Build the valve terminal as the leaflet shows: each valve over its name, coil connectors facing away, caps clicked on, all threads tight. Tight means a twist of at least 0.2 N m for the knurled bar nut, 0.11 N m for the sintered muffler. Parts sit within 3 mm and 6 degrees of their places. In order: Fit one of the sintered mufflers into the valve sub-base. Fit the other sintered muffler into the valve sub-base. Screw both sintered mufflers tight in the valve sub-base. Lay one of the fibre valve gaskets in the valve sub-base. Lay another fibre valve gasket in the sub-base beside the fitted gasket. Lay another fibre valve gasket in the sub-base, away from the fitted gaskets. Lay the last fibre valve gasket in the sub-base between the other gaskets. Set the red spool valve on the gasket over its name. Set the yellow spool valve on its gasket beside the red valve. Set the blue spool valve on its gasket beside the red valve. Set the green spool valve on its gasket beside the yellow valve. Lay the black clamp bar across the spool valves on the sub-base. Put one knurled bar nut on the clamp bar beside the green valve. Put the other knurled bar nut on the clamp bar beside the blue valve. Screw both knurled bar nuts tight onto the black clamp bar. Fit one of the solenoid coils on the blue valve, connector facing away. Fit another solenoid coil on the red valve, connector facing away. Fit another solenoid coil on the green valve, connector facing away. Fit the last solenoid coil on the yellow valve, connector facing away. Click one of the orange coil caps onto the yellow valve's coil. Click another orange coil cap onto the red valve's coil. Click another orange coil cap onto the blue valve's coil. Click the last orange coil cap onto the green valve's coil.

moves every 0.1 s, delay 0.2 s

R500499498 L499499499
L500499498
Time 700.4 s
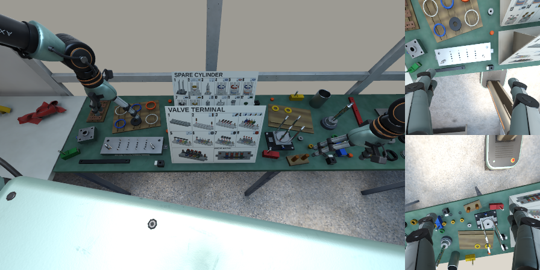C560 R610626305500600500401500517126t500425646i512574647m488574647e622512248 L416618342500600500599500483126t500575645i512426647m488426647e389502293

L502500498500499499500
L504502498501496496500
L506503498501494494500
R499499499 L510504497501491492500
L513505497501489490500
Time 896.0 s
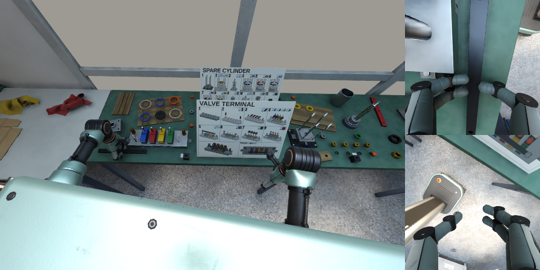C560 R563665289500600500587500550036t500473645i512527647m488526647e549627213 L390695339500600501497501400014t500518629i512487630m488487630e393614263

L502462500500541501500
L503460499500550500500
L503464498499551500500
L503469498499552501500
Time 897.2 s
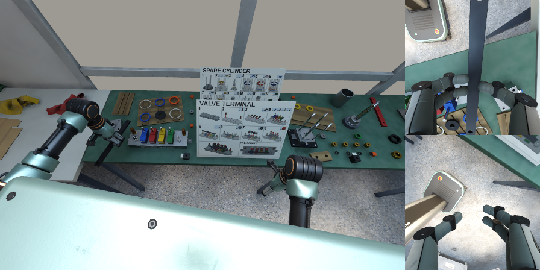C560 R562665285500600500587501550036t500473645i512527647m488526647e549626209 L394665337499600500414500551014t500518629i512487631m488487631e379602259

L505494494499552500500
L504498494500553500500
L503501495500549500500
L502501497500530500500
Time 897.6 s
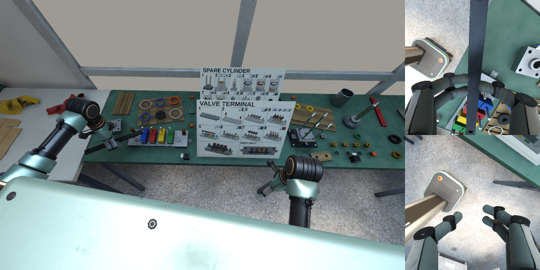C560 R563665285500600500587501550036t500473645i512527647m488526647e549626209 L396664335500600499476501597014t500518629i512487631m488487631e378601258

L501499498500511500500
hold
hold
hold
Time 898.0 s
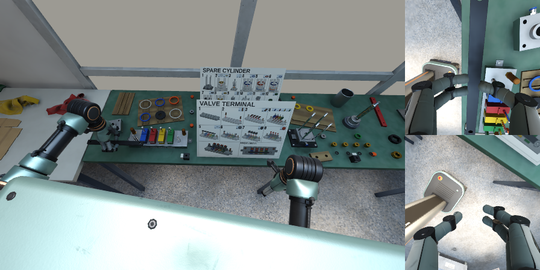C560 R563665285500600500587501550036t500473645i512527647m488526647e549626209 L396665335500600499503501600014t500518629i512487631m488487631e378601258

hold
R502500499
R503500499
hold
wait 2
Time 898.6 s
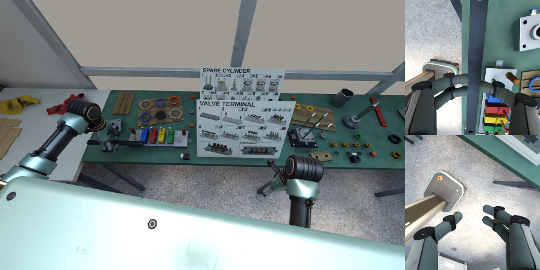C560 R563665285500600500587501550036t500473645i512527647m488526647e550626209 L396665335500600499503501600014t500518629i512487631m488487631e378601258

B503498500
B512493500
B525486500
R504502502 B536479500
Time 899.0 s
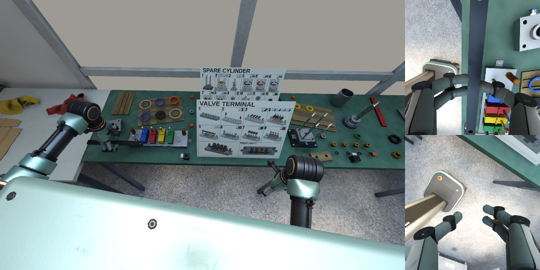C560 R563665286500600500587500550036t500473645i512527647m488526647e552626211 L396665335500600499503501600014t500518629i512487631m488487631e379602260

B546473500
B550470500
B553468500
B550470500
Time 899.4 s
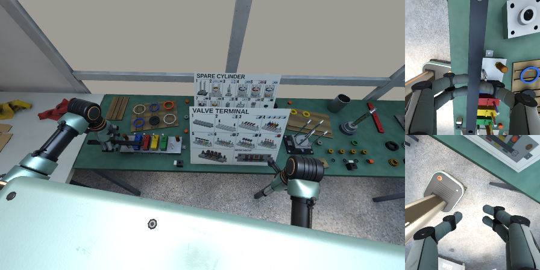C560 R564666286500600500587500550036t500473645i512527647m488526647e554626212 L397665335500600499503501600014t500518629i512487631m488487631e381602261

B544474500
B534480500
B521488500
B509495500
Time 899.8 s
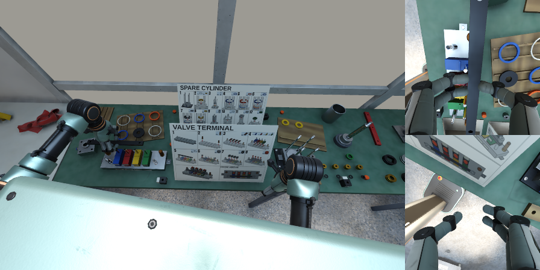C560 R562666284499600499587501550036t500473645i512527647m488526647e550626209 L395665334499600499503501600014t500518629i512487631m488487631e378601258

hold
hold
hold
hold
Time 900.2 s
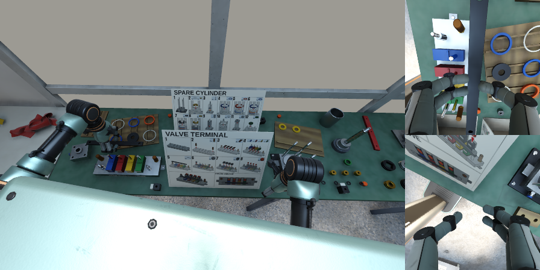C560 R563665284499600500587501550036t500473645i512527647m488526647e550626208 L396665334499600499503501600014t500518629i512487631m488487631e377601257

hold
hold
hold
hold
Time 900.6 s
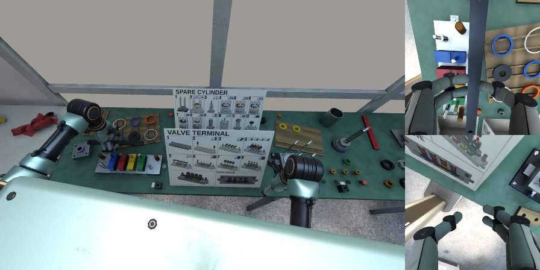C560 R563666285499600500587501550036t500473645i512527647m488526647e550626209 L396665335499600499503501600014t500518629i512487631m488487631e378602258

hold
L506500486
L513503473
L519504460500501500500
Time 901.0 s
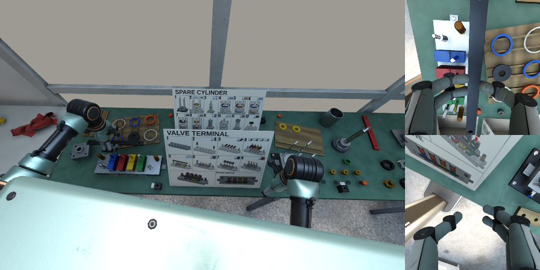C560 R563665285500600500587501550036t500473645i512527647m488526647e550626209 L396665334500600499503501600014t500518629i512487631m488487631e377601257

L520504454499501500500
L517509461499500499500
L510513475499498499500
L505510488
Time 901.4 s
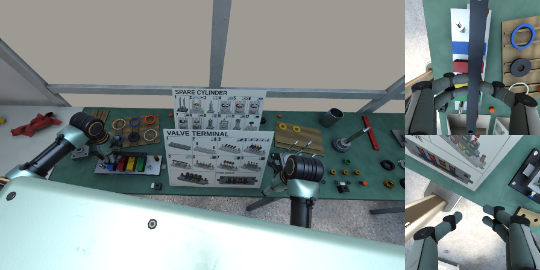C560 R563665285500600500587501550036t500473645i512527647m488526647e550626209 L403668318499600498504502600014t500518629i512487631m488487631e372595246

L502503496500499500500
L501498500
hold
hold
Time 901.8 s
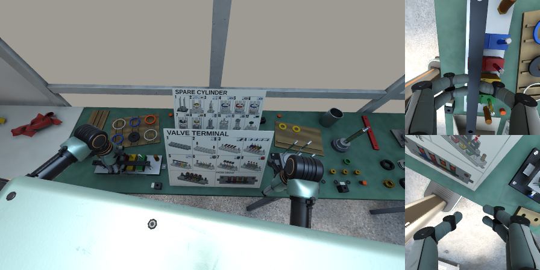C560 R563666285500600500587501550036t500473645i512527647m488526647e550626209 L405672313500600498501502600014t500518629i512487631m488487631e373597243

hold
L501500500500501500500
L500502501
L500506501
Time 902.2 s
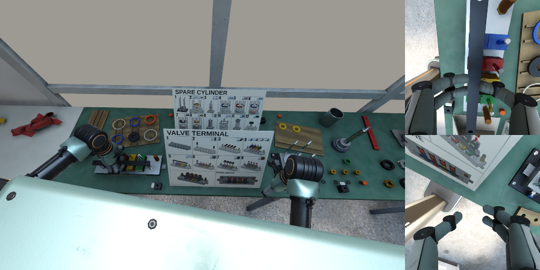C560 R563665285500600500587501550036t500473645i512527647m488526647e550626210 L405672313500600498502502600014t500518629i512487631m488487631e374597244

L501509500
L501510499
L501510499
L501510499
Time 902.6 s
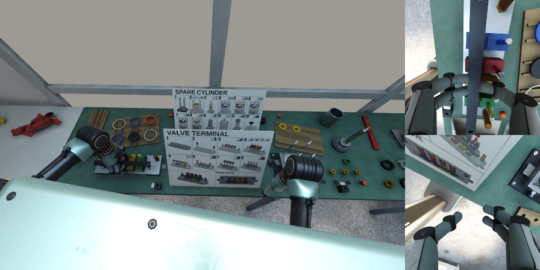C560 R563666285500600500587501550036t500473645i512527647m488526647e550626209 L405676314500600498502502600014t500518629i512487631m488487631e377602242

L501508499
L501504498
L501500499
hold
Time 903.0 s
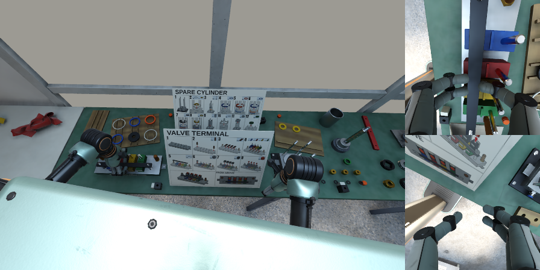C560 R563666285500600500587501550036t500473645i512527647m488526647e550626209 L405681314500600498502502600014t500518629i512487631m488487631e381605241

hold
R516495503500511500500 Lt500487492i500511494m500511494
R532490507500523500500 Lt500499500i500501500m500501500
R544487510500531500500 Lt500502500i500499500m500499500
R551486511500536500500 Lt500503500i500497500m500497500
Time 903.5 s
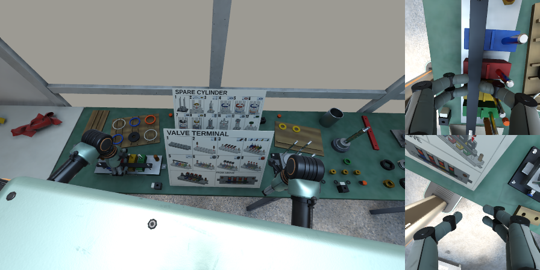C560 R568664286500600500591500540036t500473645i512527647m488526647e563626211 L405681314500600498502502600014t500518629i512487631m488487631e381605242

R555486513500535500500 Lt500503499i500497499m500497499
R557486515500530500500 Lt500506499i500492499m500492499
R560489518 L499491498t500504500i500494500m500494500
R560494520501498500500 L499479498t500501500
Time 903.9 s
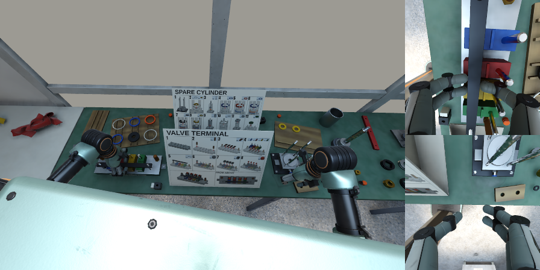C560 R588659292500600499600500493036t500473645i512527647m488526647e597615215 L405680314500600498502502600021t500522629i512483631m488483631e380605242

R558499521501482500500 L500472499
R558502522501470500500 L500471499
R552508524501465500500 L500479499t500499501
R545516526501463499500 L500489499
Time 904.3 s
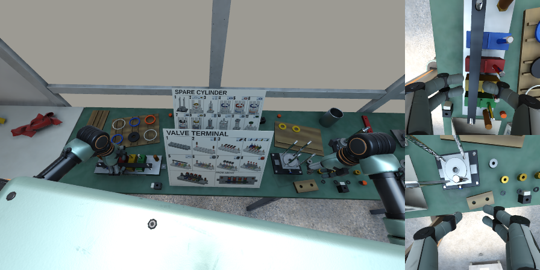C560 R614657301499600500600501501036t500473645i512527647m488526647e611604223 L405672314500600498502502600029t500524629i512478631m488478631e372596244

R533525528501465499500
R515537530500470499500
R498545530500475499500
R489541525500481499500
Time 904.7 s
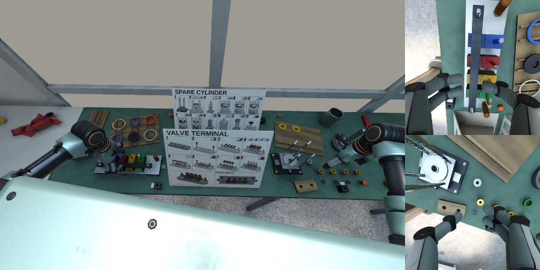C560 R632666313499600500586501550036t500473645i512527647m488526647e605608240 L405668314500600498502502600028t500523630i512478631m488478631e369593245

R489530517501487499500
R493515508501493499500
R497504501
hold
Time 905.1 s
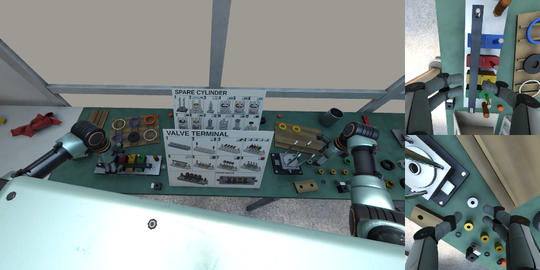C560 R629681322499600500571501570036t500473645i512527647m488526647e597611250 L405668313500600498502502600028t500523630i512478631m488478631e370593245

hold
hold
hold
R499499500 L499500500
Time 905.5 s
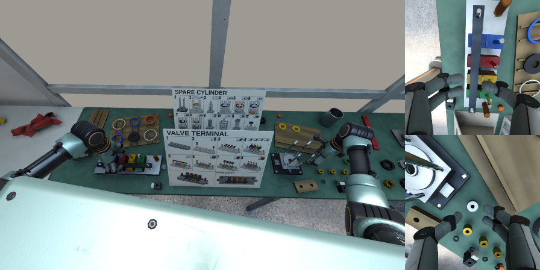C560 R629682323500600500571500571036t500473645i512527647m488526647e596611251 L405668314500600498502502600028t500523630i512478631m488478631e369593245

R499499500
L499499499
hold
hold
